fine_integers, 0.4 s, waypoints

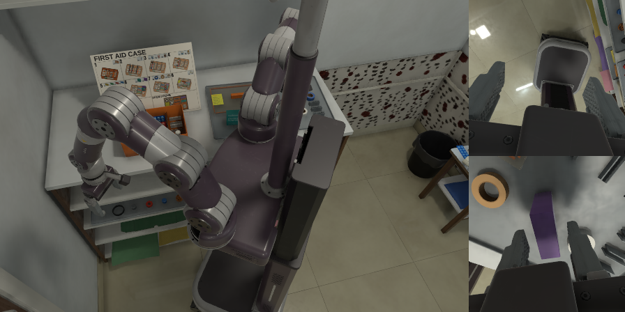R 41 -598 81, 0 1 -100, -29 -96 -1, 47. L 419 178 212, 0 0 -100, 0 -100 0, 94. Base. Camera -130 559 1168, 21 -57 -80, -93 -36 2
4063,-59820,8054,-30924,4644,37,4700,41899,17850,21217,-31397,3,27,9400,0,0,0

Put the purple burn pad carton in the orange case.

4067,-59807,7406,-30934,4715,25,4700,41884,17874,21218,-31403,1,34,9400,8,2,-1
